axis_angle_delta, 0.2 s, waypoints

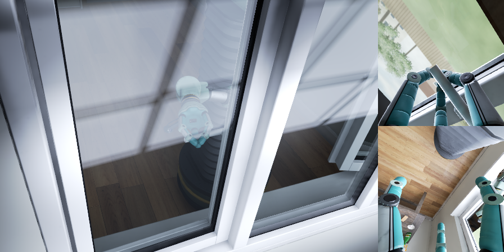R 383 28 1290, 0 0 -100, 0 100 0, 142, tips 0 -82 147, 71 41 147, -71 41 147. L 525 635 1076, 25 97 -3, -14 0 -99, 0, tips 0 5 144, 7 -4 144, -7 -5 144. Camera 858 1280 1722, -33 -70 -63, -93 36 8

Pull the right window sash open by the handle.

right position: 0.0 0.1 0.0; rotation: -0.24 0.45 -0.86 0.1
left position: 0.4 -2.1 0.0; rotation: 1.00 0.09 0.02 1.5; thumb: 0.0 -1.0 -0.6; index: -0.9 0.6 -0.6; middle: 0.9 0.6 -0.5
